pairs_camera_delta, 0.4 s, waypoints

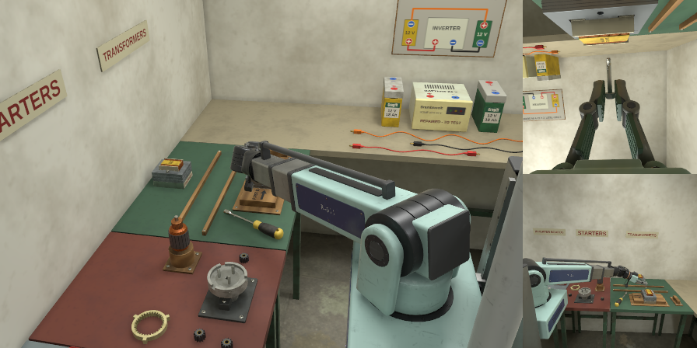R -4 -63 1531, 20 -10 98, -98 -11 18, 11. Base. Camera 890, -3 -86 -51

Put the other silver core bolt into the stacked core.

position x=+3 y=+40 z=+9 rotation rx=-0.3 ry=+0.1 rz=-1.1 grip=-11 | base forward=+0 left=+0 turn_left=+0.0
